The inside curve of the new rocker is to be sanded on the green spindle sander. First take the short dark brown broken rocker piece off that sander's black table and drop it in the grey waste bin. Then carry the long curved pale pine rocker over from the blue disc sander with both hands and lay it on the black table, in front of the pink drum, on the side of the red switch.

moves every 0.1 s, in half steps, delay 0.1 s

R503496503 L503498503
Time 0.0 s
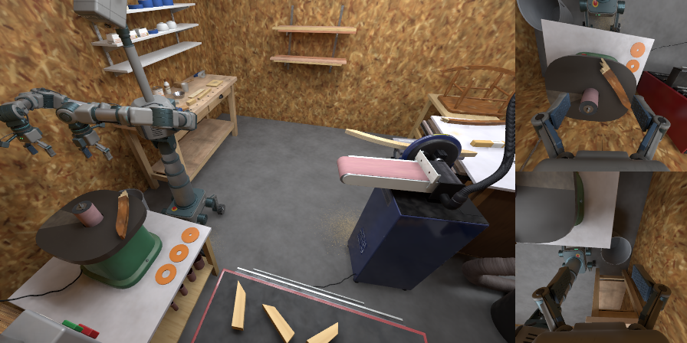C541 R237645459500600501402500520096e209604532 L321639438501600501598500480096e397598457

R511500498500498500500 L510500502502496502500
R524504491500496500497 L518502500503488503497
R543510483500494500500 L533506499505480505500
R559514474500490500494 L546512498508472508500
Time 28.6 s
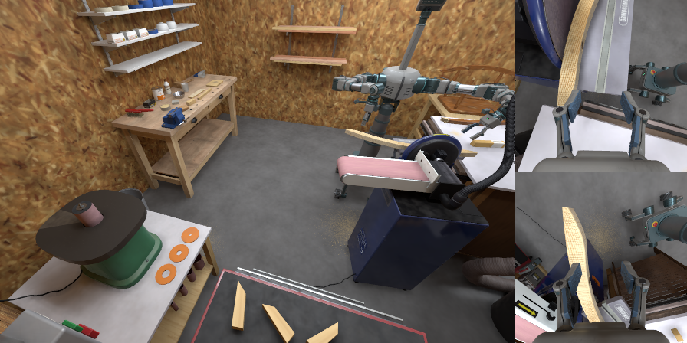C541 R679669571500600501561499579066e648629644 L816669523442581505507499600066e883630592

R493508456498504500500 L496508434498504500500
R494504472 L497504456
R496500489498502502500 L498498481
hold
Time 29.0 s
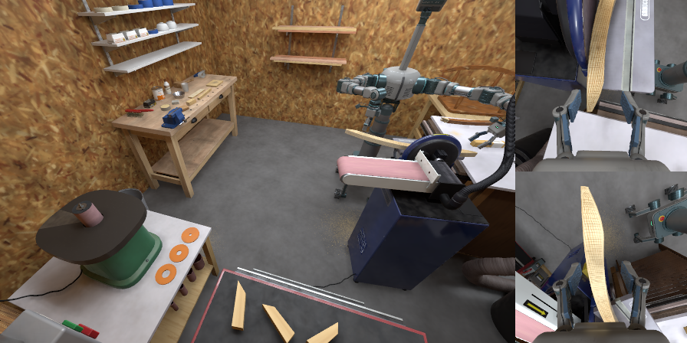C541 R677671561501600501563499578066e654630636 L816673507442581507511499599066e868631582

hold
L499496504
R498500502 L497500503
R494510501 L489510502498500498500
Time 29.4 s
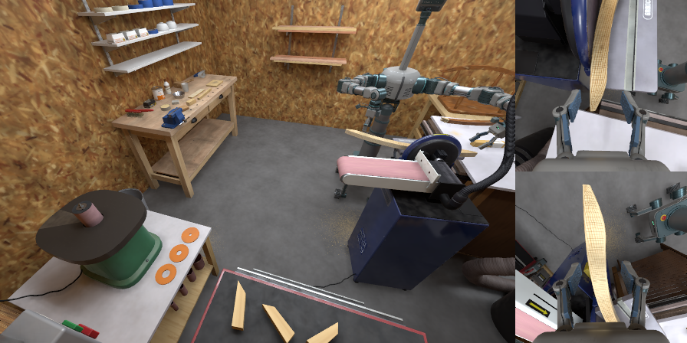C541 R677671560500600500564500577066e654630636 L816672506442582506510500599066e867631581

R490524498 L482524500
R488536497 L476534499
R488542497 L472540498
R492542500 L473536500500498500500
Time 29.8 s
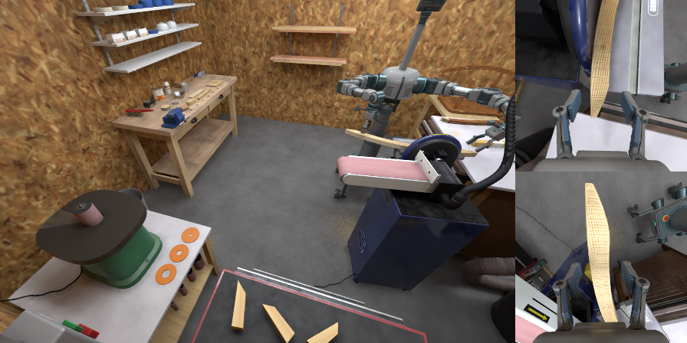C541 R676677559500600500564500577066e654633636 L812678506443582506510500599066e866633580

R496538501 L476530505
R499532504 L480524506
R499526504 L482520506498500500500
R499516504 L487510505
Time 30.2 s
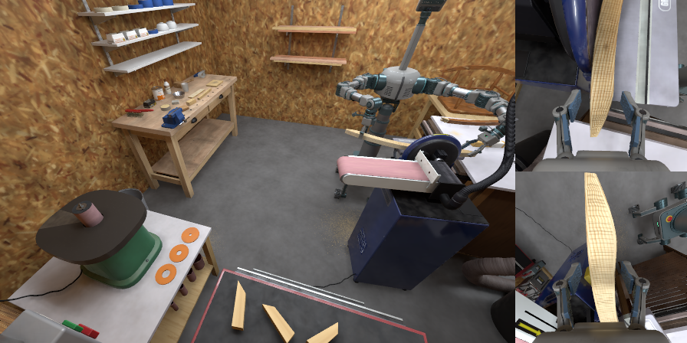C541 R675685559500600500564500577066e653637636 L807686505443582505510500600066e864636579

hold
hold
R499496504498500500460 L501496504500500500460
R500496502500500500460 L501496504500500500460
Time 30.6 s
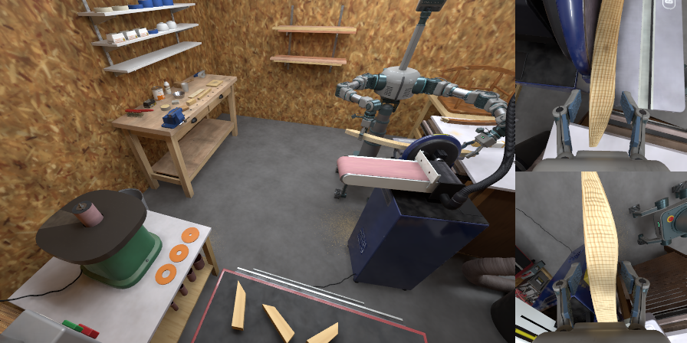C541 R675688559500600500564500577066e653638636 L806687506443582505510501600066e864637579

R500496502500500500460 L499498504500500500460
R500496502500500500460 L500498502500500500460
R499498504500500500462 L500496502500500500490
L499496504500500500490
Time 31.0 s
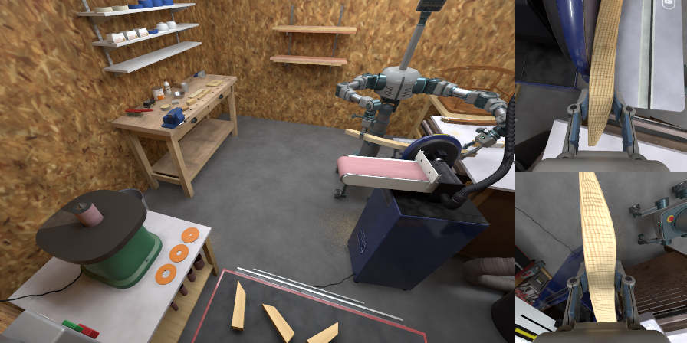C541 R675688559500600500564500577037e653638636 L806687506443582505510500600037e864637579

L499496504500500500490
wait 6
L501496504
hold
hold
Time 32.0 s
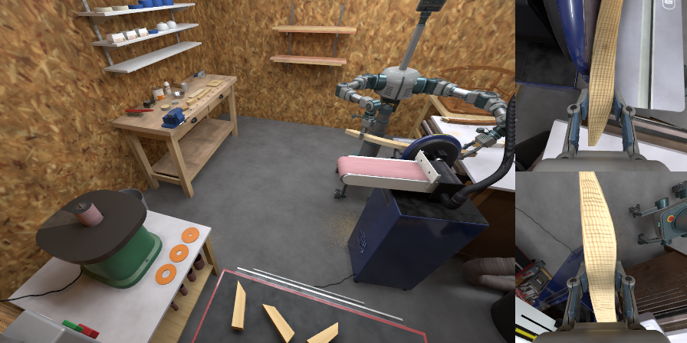C541 R675688559500600500564500577037e653638636 L806687506443582505509500600038e864637579

R499480506 L502480509
R501466513 L503464515
R503460525498498500500 L505458532
R504468540498496500500 L509464551498498500500
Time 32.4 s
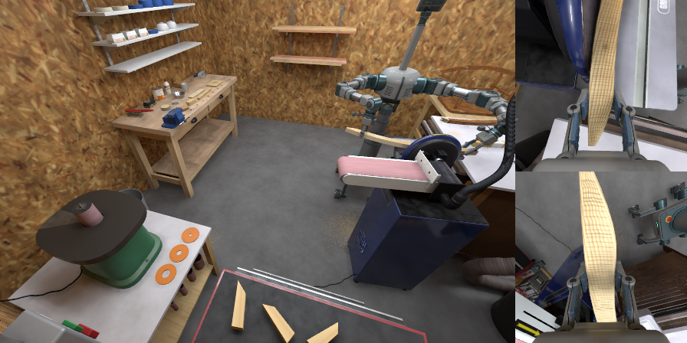C541 R675684560500600500564500577037e653637637 L806684507443582505509500600038e865635580

R505474550500494500500e480488526 L513474570500496500500e561486538
R506480557500494500500e475488531 L517480583500496500500e568490546
R505484561500494500500 L517484590500496500500e567496549
R505486561500494498500 L515486589502496500500e559500550
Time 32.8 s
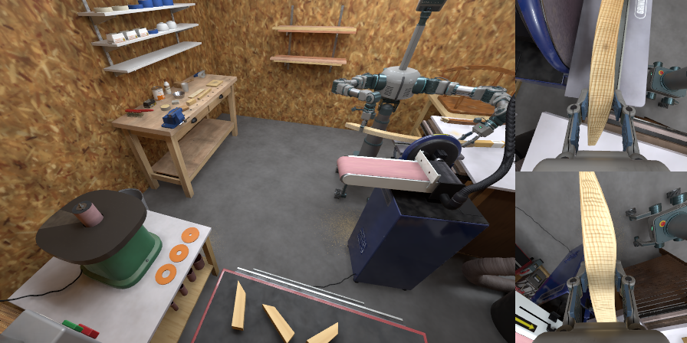C541 R676680571500600500561501579037e647634644 L809679522444583502505501600037e880632589

R503484560500494498500 L516486587502496500500e554504551
R503486560500494500500 L516486587502498500500e549506550
R503486560500494500500 L516486585502498502500e544504551
R504488558 L515488583502496500500e542512550
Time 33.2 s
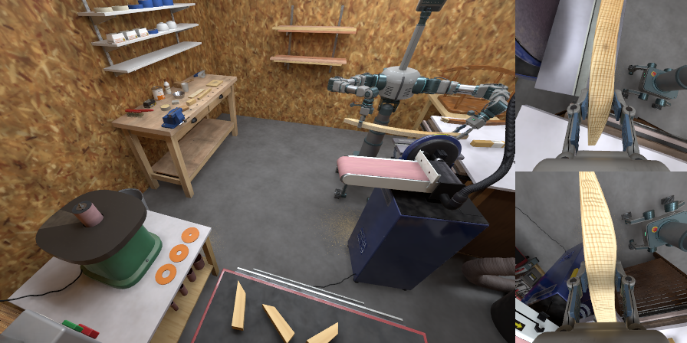C541 R678677585500600500557500582037e641633655 L813677543443582500501501600037e896633604

R502490546500496500500 L512488568e530512539
R501490531 L509490545500498500500
R499494516 L505494524
R497496505500500500500
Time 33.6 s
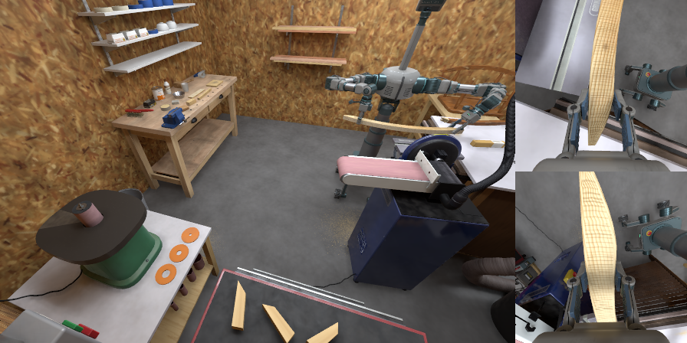C541 R679676592500600500555500583037e639633660 L815676553443582498498501600037e901635611

L502496502
R498496502 L502496502500502500500
hold
hold
B501497500
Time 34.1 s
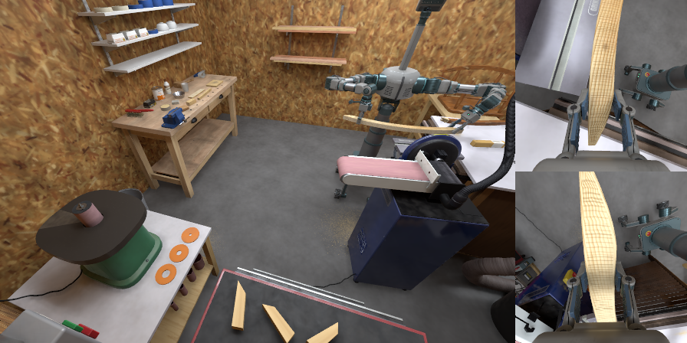C541 R679676592500600500555500584037e638633660 L815676553443582499498501600037e901635611

B503491500
B505484499
B507478499
B508471498
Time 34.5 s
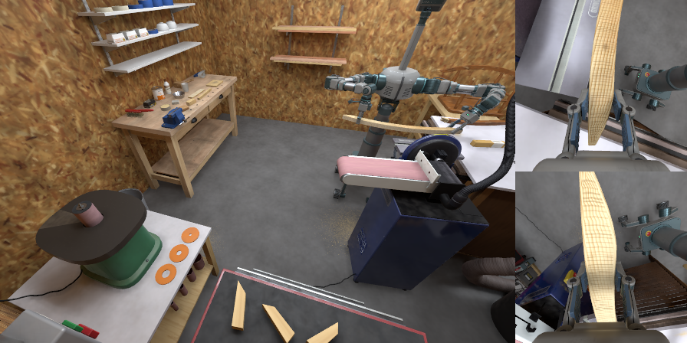C541 R675676592500600500555500583037e632633661 L811677553443582499499500600037e895635611

B510465498
B512459498
B514455498
B515450498
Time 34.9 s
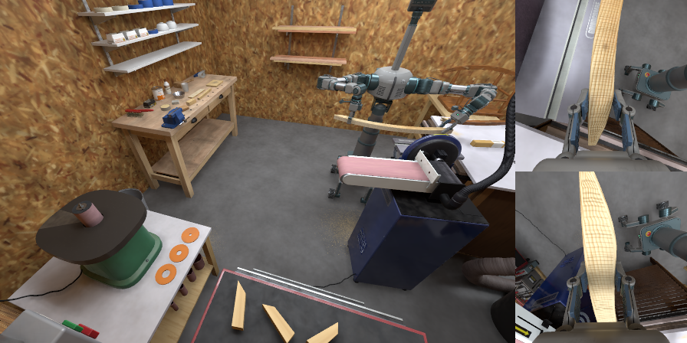C541 R660676593500600500555500583037e619634663 L795676553443582499499501600037e882635610

B516447497
B517442497
B518439497
B519435496
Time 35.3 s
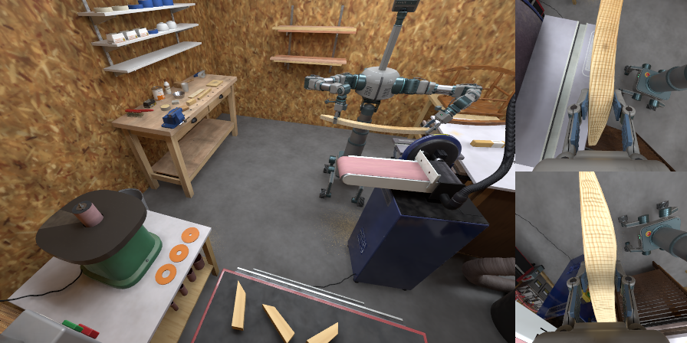C541 R631676595500600500556500583037e588634665 L766676554443582500500501600037e850635610

B520434496
B520432497
B521431497
B521430496
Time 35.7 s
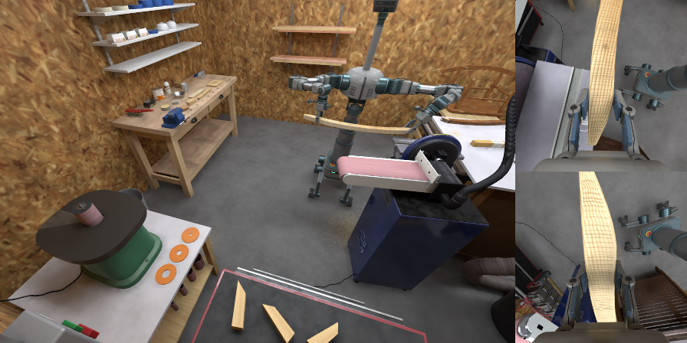C541 R603677596500600500557500582037e565634666 L738676554443582500501501600037e826635610

B521430496
B520432496
B520432496
B519434497
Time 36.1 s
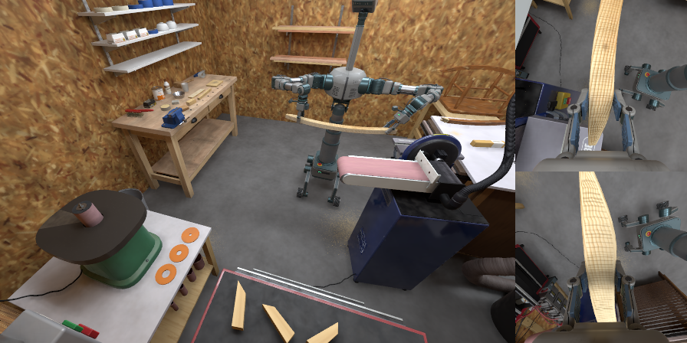C541 R571677599500600500558500582037e533633669 L705676555443582501502501600037e794635610

B519437497
B518441497
B516445497
B515449497
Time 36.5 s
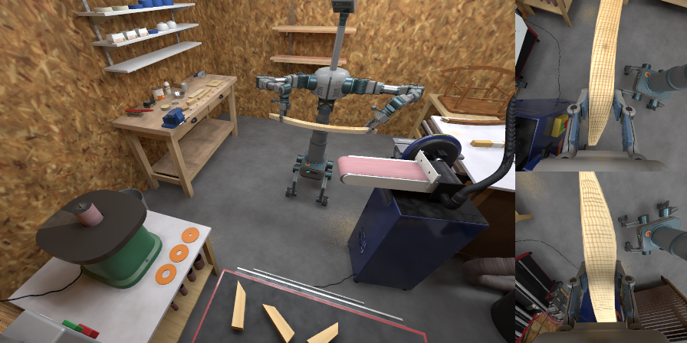C541 R540677602500600500559500581037e504633672 L674676557443582501503501600037e764635611

B514453497
B513459498
B511464498
B509469498
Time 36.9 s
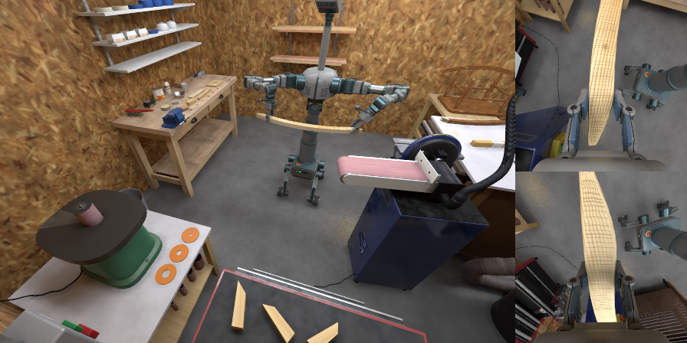C541 R518677604500600500559500580037e482633674 L651676558444583502504501600037e742635611

B507475499
B505482499
B503489499
B502495500
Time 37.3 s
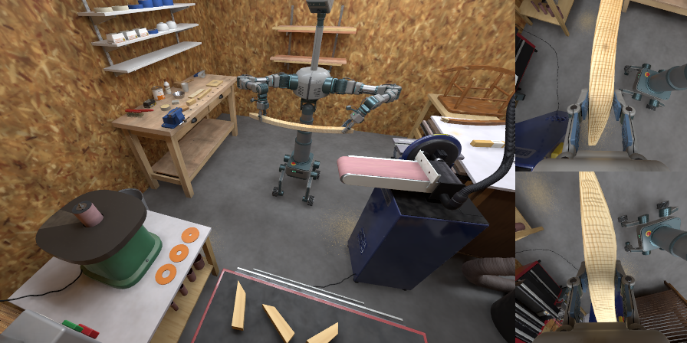C541 R506677606500600500560500580037e471633676 L639676559444583502504501600037e730635612

B502498500
B504497500
B507493500
B511489501
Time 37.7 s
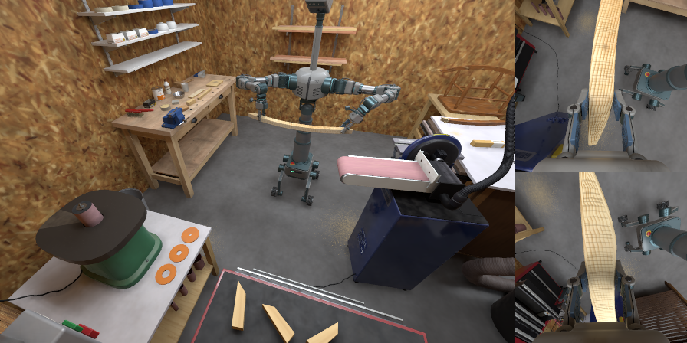C541 R505676605500600500560500580037e469633675 L638676558443582502505501600037e728635611

B514486501
B517484500
B520482500
B523479501
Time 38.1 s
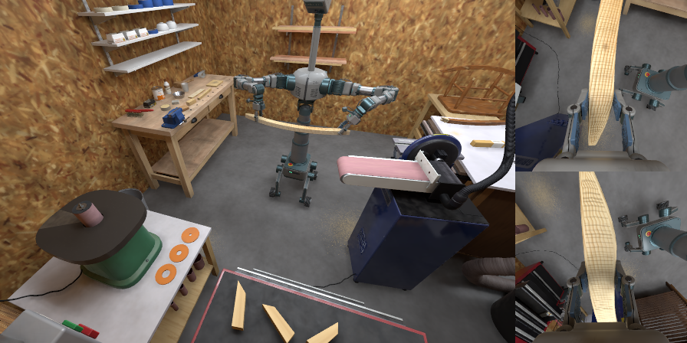C541 R498676601500600500560500580037e461633672 L631676555443582502504500600037e721635608

B526476501
B529474500
B532472500
B535468501
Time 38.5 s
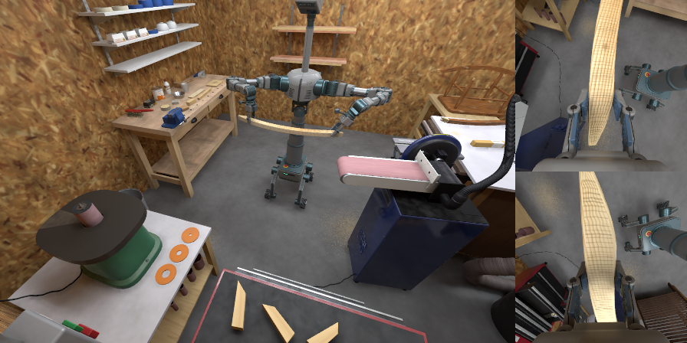C541 R484676595500600500560500580037e448633665 L618676548443582502504501600037e707635601

B537466501
B539463501
B541462501
B544460501
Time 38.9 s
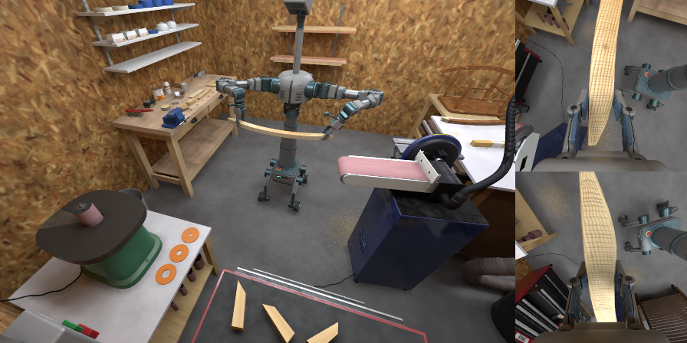C541 R465676584500600500559500580037e428633655 L599676538443582502504501600037e688635592

B546458501
B548456501
B548455501
B551454501
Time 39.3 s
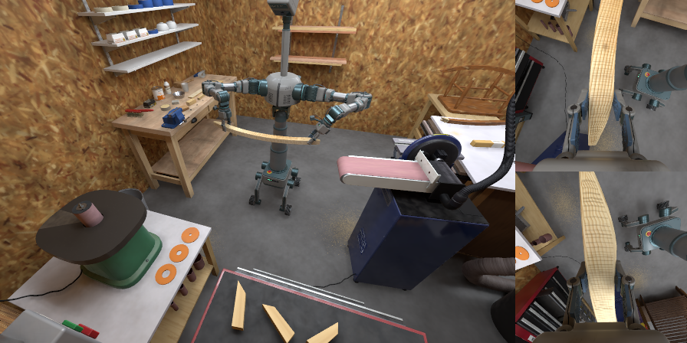C541 R441677572500600500559500581037e404633643 L575676526443582502504500600037e664635580

B552452501
B553451501
B554450501
B555450501
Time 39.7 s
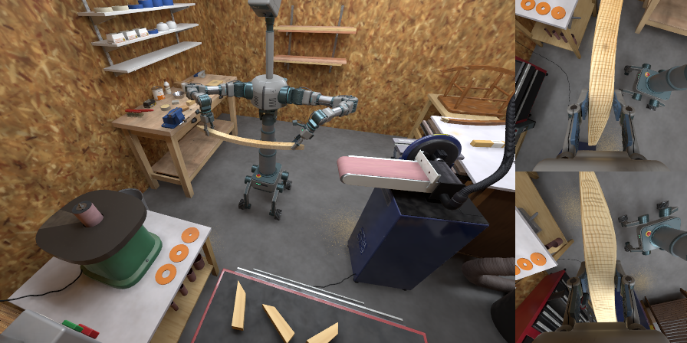C541 R414676558500600500559500581037e377633629 L548676513443582502503500600037e637635567

B555450501
B555449501
B556449501
B556449501
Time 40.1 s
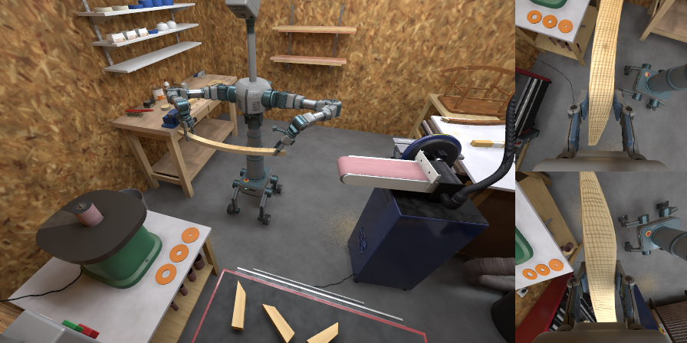C541 R385676543500600500559500581037e348633613 L519676498443582501503501600037e609635552

B555449501
B554450501
B554450501
B554451501
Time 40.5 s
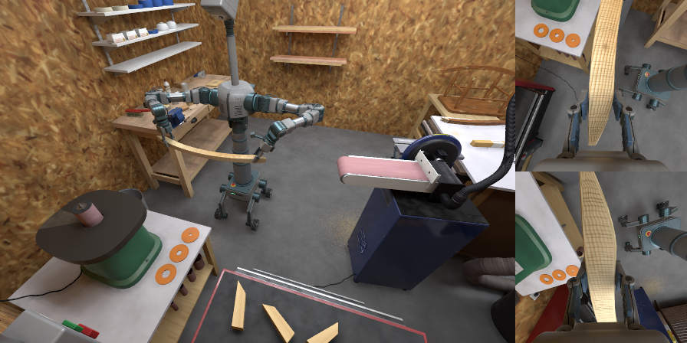C541 R356677527500600500558500581037e319633598 L491676483443582501503500600037e580635538

L500496500 B552452501
B551453501
B550454501
B548456501
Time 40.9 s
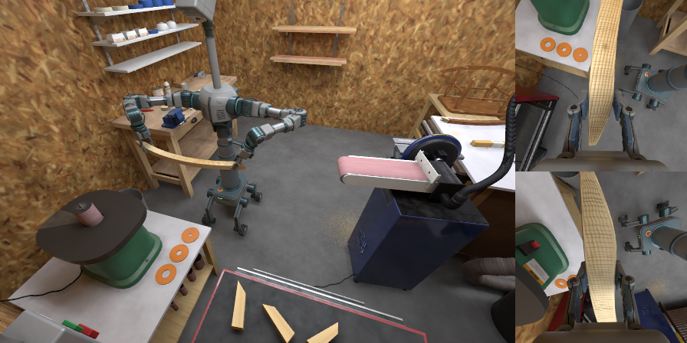C541 R329677513500600500558500581037e291633583 L463676468443582501503500600037e552635524

B546458501
B544459501
B542461501
B541463500
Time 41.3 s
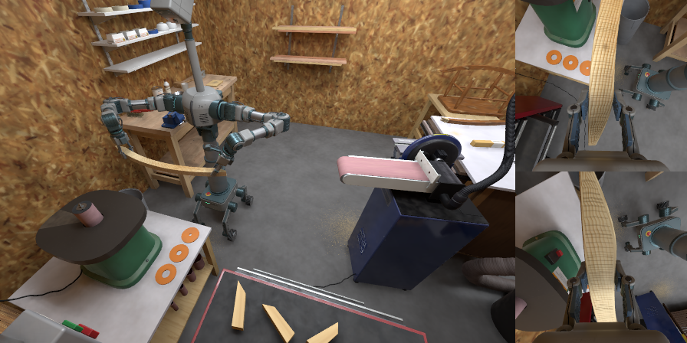C541 R305677500500600500558500582037e267633570 L439676456443582501502500600037e528635511

B538465500
B535467501
B532470501
B530473501
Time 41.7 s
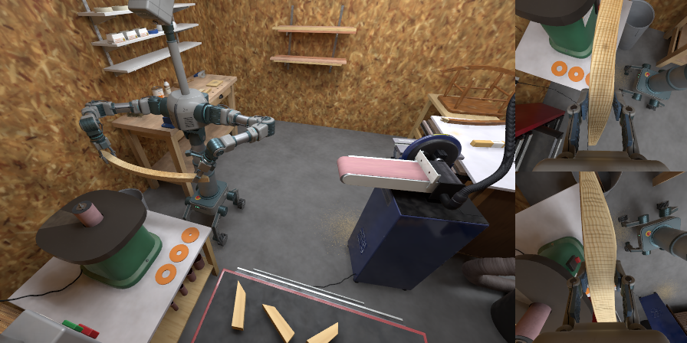C541 R282677488500600500558500582037e243633556 L417676444443582501502500600037e504635499

B527475500
B525477500
B522480501
B518484501
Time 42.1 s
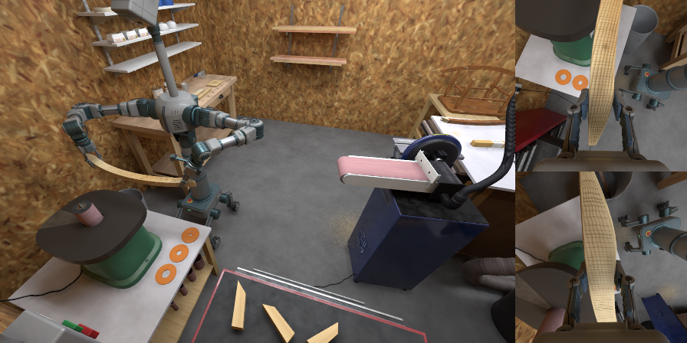C541 R270677481500600500558500582037e232633551 L404676438443582501502501600037e493635493

B515487500
B512489500
B509492500
B505495500
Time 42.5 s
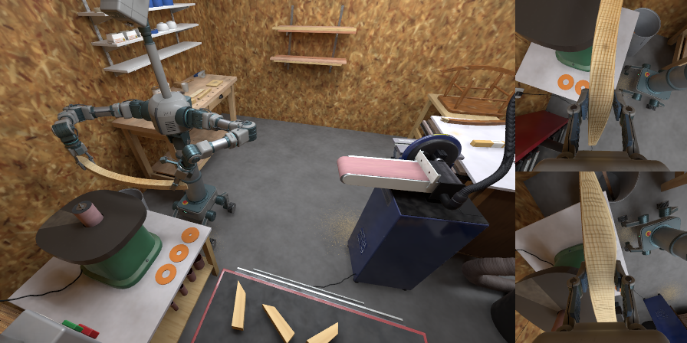C541 R262677477500600500558500582037e224633546 L396676433443582501502501600037e485635489

hold
hold
hold
hold
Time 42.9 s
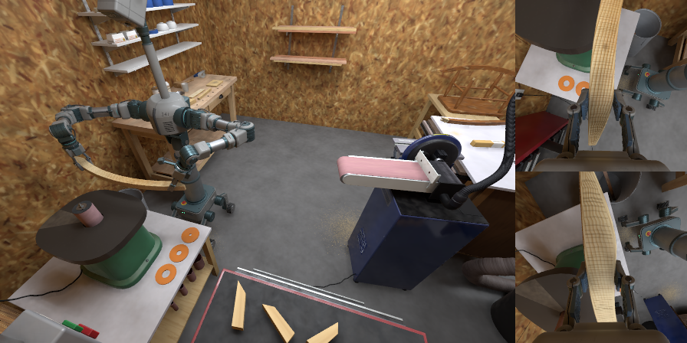C541 R260677476500600500558500582037e223633545 L395676433443582501502501600037e484635488

hold
hold
hold
R491506486500500500500 L492504488500500500500
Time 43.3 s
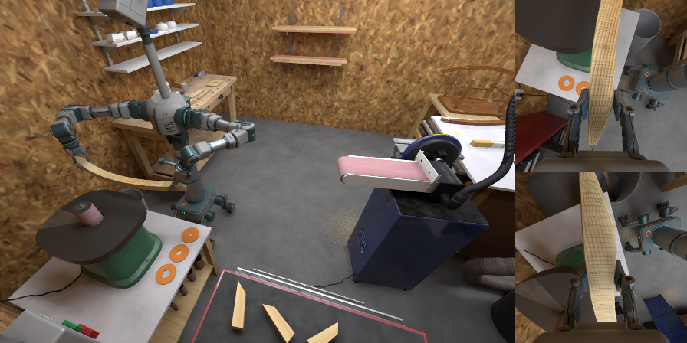C541 R261676476500600500558500582037e223633545 L395676433443582501502501600037e484635488

R481516465 L484516470
R470530440500498500500 L472528449500498500500
R465538427 L467534435
R463540424 L466536433498498502500
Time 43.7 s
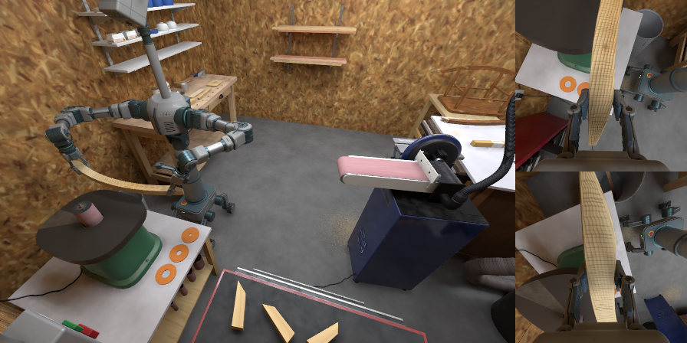C541 R257680468501600501557499582037e224635540 L392680426443582501501500600037e479635483

R464538429497498503500 L468536440
R473536445 L475534454498498502500
R481536463 L483534468498498500500
R489534483 L491532486e478506479
